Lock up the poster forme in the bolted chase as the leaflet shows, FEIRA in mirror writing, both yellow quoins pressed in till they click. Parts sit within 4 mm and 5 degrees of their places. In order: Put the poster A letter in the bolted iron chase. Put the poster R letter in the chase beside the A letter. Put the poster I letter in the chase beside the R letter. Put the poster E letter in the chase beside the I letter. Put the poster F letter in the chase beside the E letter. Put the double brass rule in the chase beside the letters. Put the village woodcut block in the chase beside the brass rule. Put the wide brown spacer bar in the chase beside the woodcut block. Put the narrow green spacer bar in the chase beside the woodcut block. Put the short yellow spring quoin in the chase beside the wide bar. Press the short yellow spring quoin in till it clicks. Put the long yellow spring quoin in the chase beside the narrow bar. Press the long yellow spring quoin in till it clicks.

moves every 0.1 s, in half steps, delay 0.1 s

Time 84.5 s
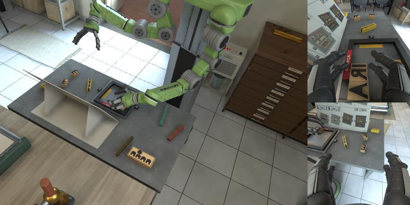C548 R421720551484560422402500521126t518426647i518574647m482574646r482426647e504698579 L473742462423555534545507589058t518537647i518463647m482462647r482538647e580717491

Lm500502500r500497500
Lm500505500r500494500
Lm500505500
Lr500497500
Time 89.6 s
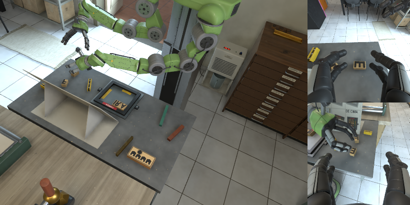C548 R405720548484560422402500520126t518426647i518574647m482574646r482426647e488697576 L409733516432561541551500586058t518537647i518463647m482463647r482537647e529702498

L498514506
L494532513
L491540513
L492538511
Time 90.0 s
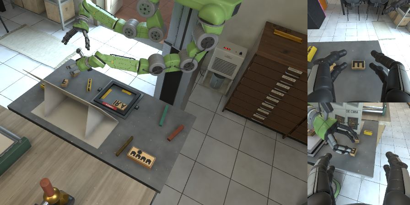C548 R406720548484560422402500520126t518426647i518574647m482574646r482426647e488698576 L408737517432561541551500586058t518537647i518463647m482463647r482537647e528702499

L494532508
L498528506
L499514502
hold
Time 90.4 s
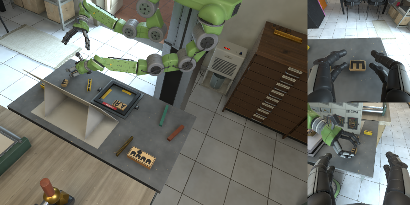C548 R406720548484560422402500520126t518426647i518574647m482574646r482426647e488697576 L406744519432561541551500586058t518537647i518463647m482463647r482537647e526703499

hold
hold
Lm500509500r500491500
Lm500510503r500489502
Lm500521495r500479495
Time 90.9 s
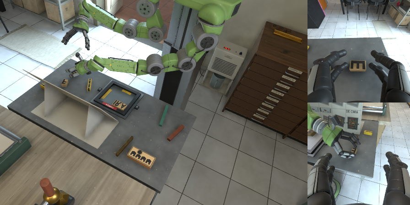C548 R406720548484560422402500520126t518426647i518574647m482574646r482426647e488697576 L406744519432561541551500586058t518537647i518463647m482467647r482533647e526703499

Lm500521495r500479495
Lm500521494r500479494
Lm500520494r500480494
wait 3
L503484500
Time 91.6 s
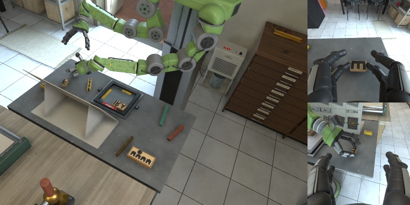C548 R406720548484560422402500520126t518426647i518574647m482574646r482426647e488697576 L406744519432561541551500586058t518537647i518463647m482472647r482527647e526703499

L503468500
L507456497
L516454492
L530456475497500500500
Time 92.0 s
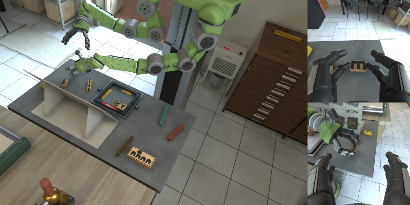C548 R406720548484560422402500520126t518426647i518574647m482574646r482426647e488697576 L407739519432561541551500586058t518537647i518463647m482472647r482527647e527702499

L549466459497498500500
L564474445499498502500
L572482436499498502500
L579488431497498500500
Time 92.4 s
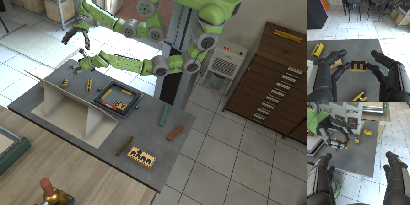C548 R406720548484560422402500520126t518426647i518574647m482574646r482426647e488697576 L415732511431561539550502587058t518537647i518463647m482472647r482527647e535704497

L583490429497500500500
L584494427497500500500
L585496425497498500500
L587496427497498500500
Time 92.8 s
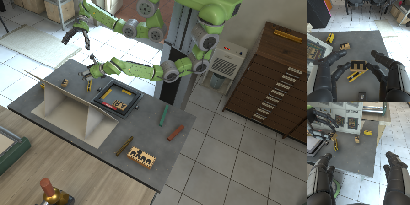C548 R406720548484560422402500520126t518426647i518574647m482574646r482426647e488697576 L432730495429561537549504587058t518537647i518463647m482472647r482527647e549709494

L587496427497498500500
L588498428
L589500430497498500500
L587500437
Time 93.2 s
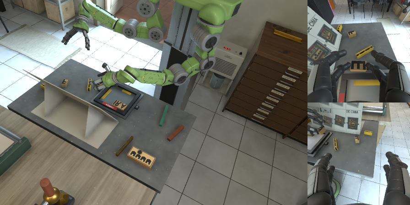C548 R406720548484560422402500520126t518426647i518574647m482574646r482426647e488697576 L450729479428561534547506588058t518537647i518463647m482472647r482527647e561711492

L580498446499496502500
L566498459
L551500473499498502500
L529500486
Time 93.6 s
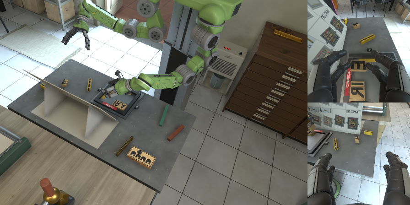C548 R406720548484560422402500520126t518426647i518574647m482574646r482426647e488698576 L466729468427560531545508589058t518537647i518463647m482472647r482527647e570712494

hold
hold
hold
hold
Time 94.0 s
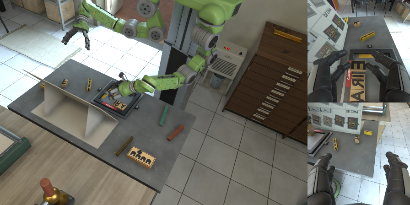C548 R406720548484560422402500520126t518426647i518574647m482574646r482426647e488698576 L469729466426560531544508589058t518537647i518463647m482472647r482527647e572712495

B500499499
B500498499
hold
hold
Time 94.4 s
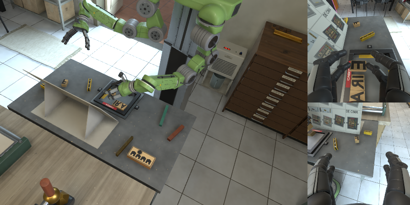C548 R405720549484560422402500520126t518426647i518574647m482574646r482426647e488698576 L469729466426560531544508589058t518537647i518463647m482472647r482527647e572712495

L503500500
hold
hold
hold
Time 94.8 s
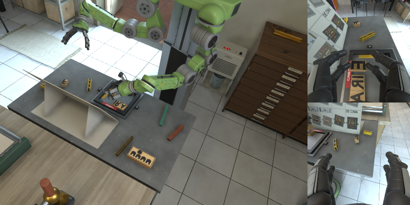C548 R405720549484560422402500520126t518426647i518574647m482574646r482426647e488698576 L469729466426560531544508589058t518537647i518463647m482472647r482527647e572712495

hold
L503518500
L503538500502502501500
L503548500
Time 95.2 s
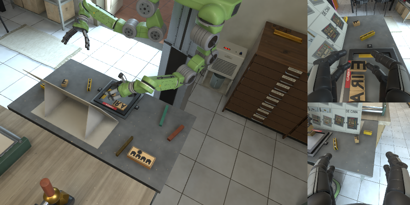C548 R405720549484560422402500520126t518426647i518574647m482574646r482426647e488698576 L469732466426560531545508589058t518537647i518463647m482472647r482527647e572712495

L503546500
L503536500
L503524500
L506514495
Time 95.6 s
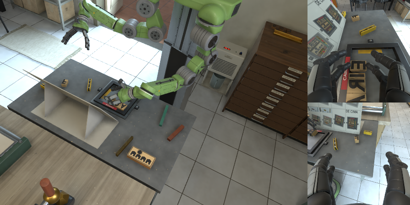C548 R405720549484560422402500520126t518426647i518574647m482574646r482426647e488698576 L469740466426560532545508589058t518537647i518463647m482472647r482527647e573715495

L507506490
L506504492
hold
hold
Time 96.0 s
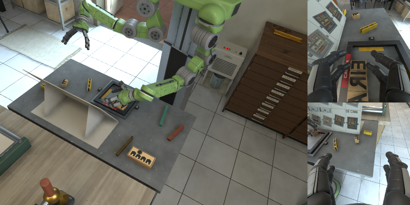C548 R405720549484560422402500520126t518426647i518574647m482574646r482426647e488698576 L469742465426559532545508589058t518537647i518463647m482472647r482527647e573716495

hold
Lm500487500r500513500
Lm500484500r500516500
L503500500m500484500r500517500
Lm500493499r500507499
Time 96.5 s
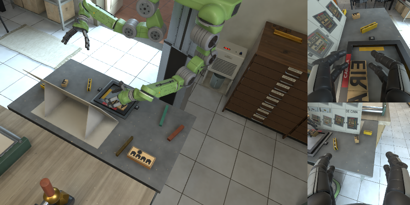C548 R405720549484560422402500520126t518426647i518574647m482574646r482426647e488698576 L469742465426560532545508589058t518537647i518463647m482462647r482538647e573716495

Lm500502500r500498500
Lm500506500r500494500
Lr500495500
hold
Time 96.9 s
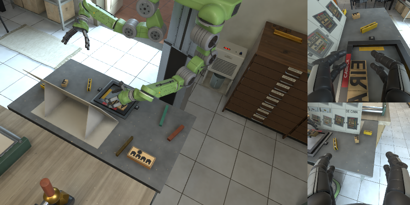C548 R405720549484560422402500520126t518426647i518574647m482574646r482426647e488698576 L470742465426560532545508589058t518537647i518463647m482461647r482538647e573716495

hold
L502482501
L500466500
L486458502
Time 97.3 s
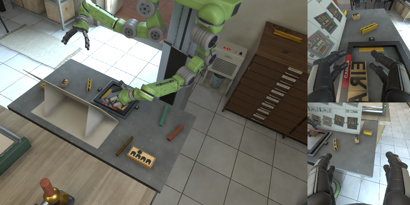C548 R405720549484560422402500520126t518426647i518574647m482574646r482426647e488698576 L469740465426560532545508589058t518537647i518463647m482463647r482537647e573715495

L465456505501498498500
L439464513502494497500
L419474524501490498500
L408484536503486500500
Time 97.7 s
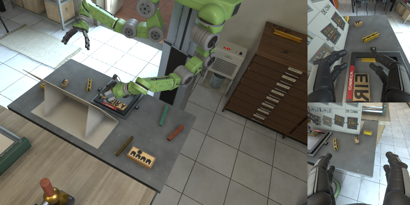C548 R405720549484560422402500520126t518426647i518574647m482574646r482426647e488698576 L460732467427561531543506590058t518537647i518463647m482463647r482537647e567712492

L405490543504484501500
L406496546503484502500
L406498546502482501500
L405502548502482501500
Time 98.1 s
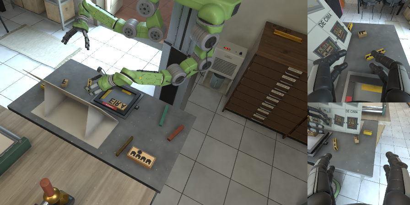C548 R405720549484560422402500520126t518426647i518574647m482574646r482426647e488698576 L436731476424560523531503595058t518537647i518463647m482463647r482537647e553710492

L405502548503482502500
L406504549503482502500
L406504549502480504500
L412504548502482504500
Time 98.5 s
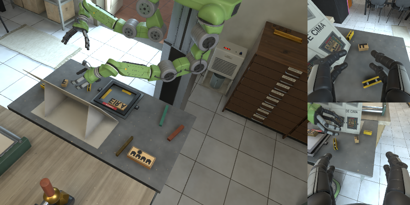C548 R405720549484560422402500520126t518426647i518574647m482574646r482426647e488698576 L418732485421560516521501598058t518537647i518463647m482463647r482537647e543707493

L420502544502484504500
L437500534500486503500
L457500523502490501500
L479500512
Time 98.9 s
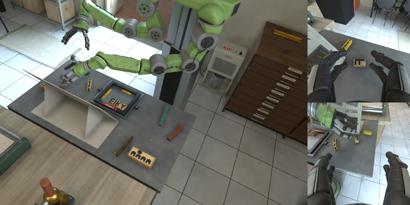C548 R405720549484560422402500520126t518426647i518574647m482574646r482426647e488698576 L402733493419559508510500599058t518537647i518463647m482463647r482537647e530701497

hold
hold
hold
L497516500
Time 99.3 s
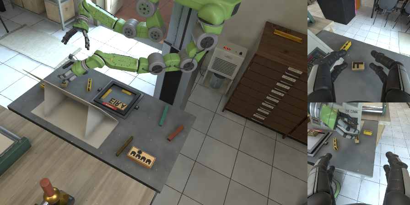C548 R405720549484560422402500520126t518426647i518574647m482574646r482426647e488697576 L400733494419558508509500600058t518537647i518463647m482463647r482537647e527700498

L492532501499498502500
L489540502
L490538500
L493534500
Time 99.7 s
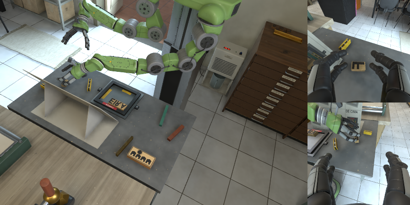C548 R405720549484560422402500520126t518426647i518574647m482574646r482426647e488698576 L398740495419558507509500600058t518537647i518463647m482463647r482537647e526701498

L494526501
L499514502
L502504501
hold
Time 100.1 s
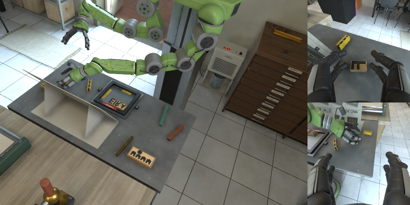C548 R405720549484560422402500520126t518426647i518574647m482574646r482426647e488697576 L396745495419558507508500600058t518537647i518463647m482463647r482537647e524701498

hold
Lm500509500r500491500
Lm500511502r500489502
Lm500521495r500479495
Lm500521494r500479494
Lm500520494r500479494
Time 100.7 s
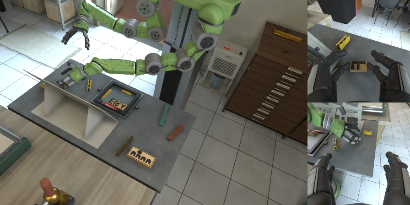C548 R405720549484560422402500520126t518426647i518574647m482574646r482426647e488697576 L396745495419558507508500600058t518537647i518463647m482472647r482528648e524701498

Lm500520494r500480494
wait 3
L503484500
L504468501
L508456499500502500500
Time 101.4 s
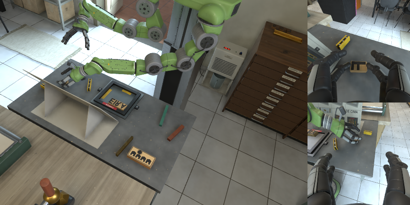C548 R405720549484560422402500520126t518426647i518574647m482574646r482426647e488697576 L396744495419558507509500600058t518537647i518463647m482473647r482527647e524701498

L518454496
L539458486497506500500
L561466477497510500500
L581476469497512500500
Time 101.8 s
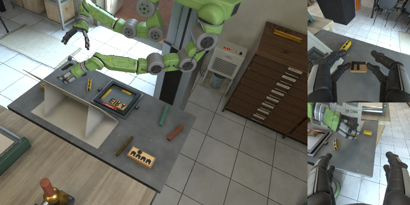C548 R405720549484560422402500520126t518426647i518574647m482574646r482426647e488697576 L400735493419558508511501599058t518537647i518463647m482473647r482527647e528701498

L592482464497514500500
L601490461497516500500
L602494460497518500500e574530489
L605498459497518500500e573528491
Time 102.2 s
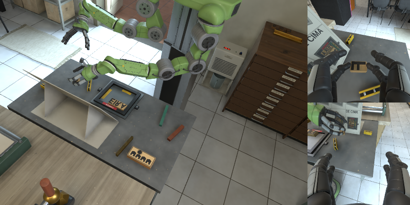C548 R405720549484560422402500520126t518426647i518574647m482574646r482426647e488697576 L418731486420558514520503598058t518537647i518463647m482473647r482527647e543707495

L605500459497518500500e568522494
L608500459497518500500
L607500460497518500500
L601500461497518500500
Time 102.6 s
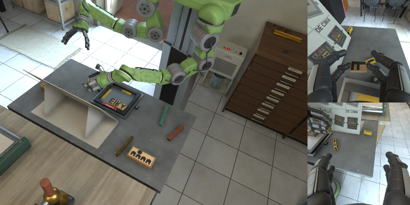C548 R405720549484560422402500520126t518426647i518574647m482574646r482426647e488698576 L440731478421557523532506595058t518537647i518463647m482473647r482527647e559712494

L592500464497516500500
L574500472498514499500
L554500479498510499500
L530502489
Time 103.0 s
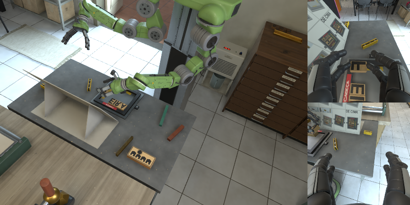C548 R405720549484560422402500520126t518426647i518574647m482574646r482426647e488698576 L459730471424557530542508590058t518537647i518463647m482473647r482527647e568713494

L512500496500502500500
hold
hold
L502518501
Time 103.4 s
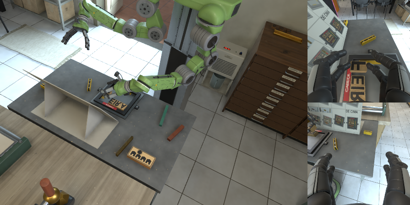C548 R405720549484560422402500520126t518426647i518574647m482574646r482426647e488698576 L463730469425558532544509589058t518537647i518463647m482473647r482527647e570713495

L503534500500502500500
L503542500
L503538500
L503530500
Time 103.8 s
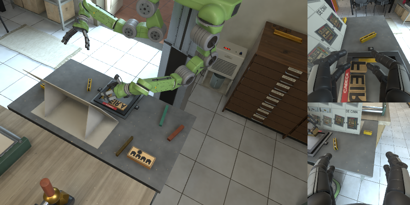C548 R405720549484560422402500520126t518426647i518574647m482574646r482426647e488698576 L463738469425558532545508589058t518537647i518463647m482473647r482527647e570715495

L503522500
L505514493
L507508490
L506502492
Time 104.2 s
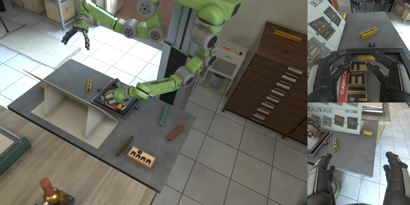C548 R405720549484560422402500520126t518426647i518574647m482574646r482426647e488698576 L463742469425558532545508589058t518537647i518463647m482473647r482527647e571716495

L504502498
hold
hold
hold
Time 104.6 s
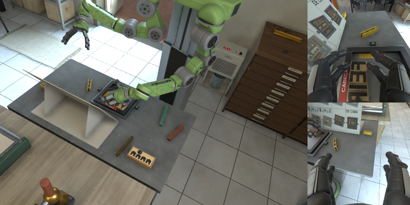C548 R405720549484560422402500520126t518426647i518574647m482574646r482426647e488698576 L463742468425558532545508589058t518537647i518463647m482473647r482528647e570716495

Lm500487500r500513500
Lm500484500r500516500
Lm500484500r500516500
Lm500493499r500507499
Lm500502500r500497500
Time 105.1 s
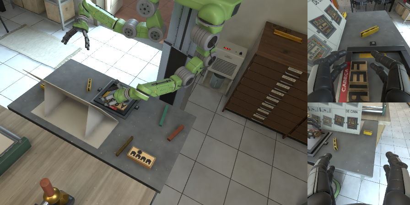C548 R405720549484560422402500520126t518426647i518574647m482574646r482426647e488698576 L463743467425558532545508589058t518537647i518463647m482460647r482541647e570716495

Lm500505500r500494500
Lm500505500
Lm500503500r500497500
hold
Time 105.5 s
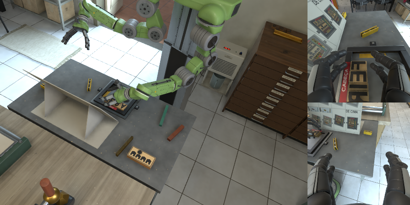C548 R405720549484560422402500520126t518426647i518574647m482574646r482426647e488698576 L463743468425558532545508589058t518537647i518463647m482462646r482538647e571716495

hold
L503482500t500506500i500495500m500494500r500505500
L504466498t500511500i500489500m500488500r500511500
L509452487501502498500t500515500i500484500m500484500r500516500
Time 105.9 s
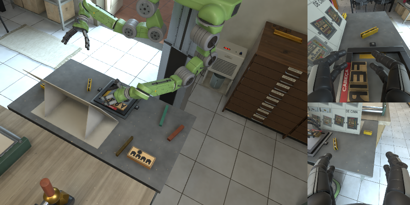C548 R405720549484560422402500520126t518426647i518574647m482574646r482426647e488698576 L463740467425558532545509589063t518540647i518461647m482461647r482539647e570715495

L519446474501504498500t500517500i500482500m500482500r500518500
L539444459501504498500t500517500i500482500m500482500r500518500
L563450449502504497500t500515500i500482500m500482500r500518499
L579458444502504494500t500513500i500485500m500484500r500516499
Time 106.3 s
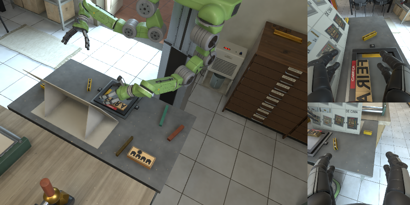C548 R405720549484560422402500520126t518426647i518574647m482574646r482426647e488698576 L469729461426558534547507588107t518562647i518439647m482439647r482561647e569712492

L584464440502504494500
L586472434501504496500t500506500
L582482426501504496500i500499500
L566494414502506494500
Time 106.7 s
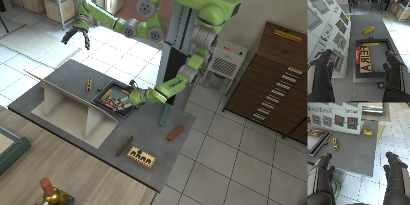C548 R405720549484560422402500520126t518426647i518574647m482574646r482426647e488698576 L486723447429560536549505587126t518574647i518426647m482425647r482574646e571706488

L548506404
L531516394501504496500
L516524394499504494500
L509526394499502494500
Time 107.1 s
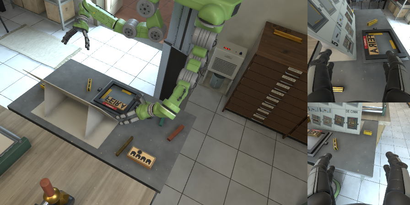C548 R405720549484560422402500520126t518426647i518574647m482574646r482426647e488698576 L495725427432562540552502585126t518574647i518426647m482426647r482574646e569701474

Re500498500 L505528393499502494500e477480405
L503528399
L500526410498500496500
L501522427498500496500
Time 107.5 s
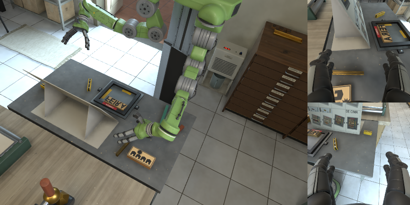C548 R405720549484560422402500520126t518426647i518574647m482574646r482426647e488697576 L496731405435564542555500584126t518574647i518426647m482426647r482574646e564695453

L500514448
L500508473497498498500
hold
hold
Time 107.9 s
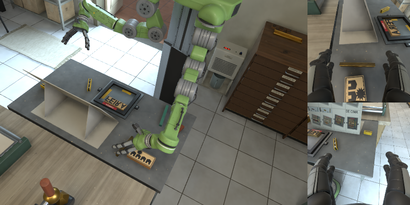C548 R405720549484560422402500520126t518426647i518574647m482574646r482426647e488697576 L496734395437565542555499583126t518574647i518426647m482426647r482574646e561690442

hold
hold
hold
hold
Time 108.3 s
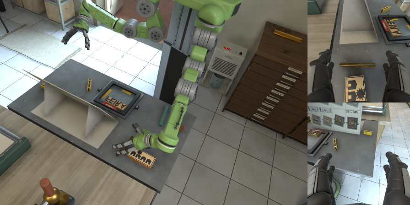C548 R405720549484560422402500520126t518426647i518574647m482574646r482426647e488697576 L495734395437565541555500584126t518574647i518426647m482426647r482574646e561690442

L499500502
hold
L500498503
hold
hold
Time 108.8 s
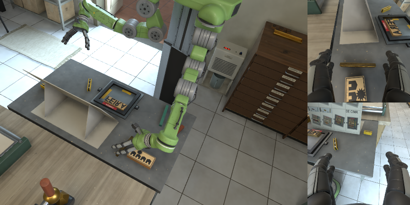C548 R405720549484560422402500520126t518426647i518574647m482574646r482426647e488697576 L495734395437566541555500584126t518574647i518426647m482426647r482574646e561690442

L498514503
L494530505
L490540507
L489540509
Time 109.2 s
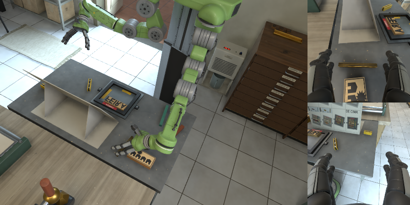C548 R406720549484560422402500520126t518426647i518574647m482574646r482426647e488697576 L494738396437565542555500584126t518574647i518426647m482426647r482574646e560692442

L491534509
L494526508
L497514505
L500504503
